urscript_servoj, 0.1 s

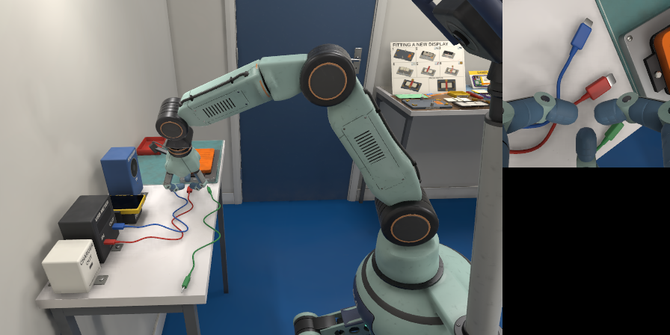R joints 13 14 87 -21 61 145, 508 -201 37, 3 -38 -93, -85 -50 18, 17, tips 0 -17 132, 14 8 132, -15 9 133. Torso joints 72. Base. Camera 352 607 516, -3 -88 -47, -100 4 -2
servoj([0.2265, 0.2513, 1.5161, -0.3655, 1.0618, 2.5251])
rq_move(224)
set_thumb([0.000, -0.017, 0.132])
set_index([0.014, 0.008, 0.132])
set_middle([-0.015, 0.009, 0.133])
set_torso([0.072])
set_base([0.000, 0.000, 0.0000])

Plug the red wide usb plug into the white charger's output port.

servoj([0.2371, 0.2751, 1.5077, -0.3690, 1.0620, 2.5685])
rq_move(223)
set_thumb([0.000, -0.017, 0.133])
set_index([0.014, 0.008, 0.133])
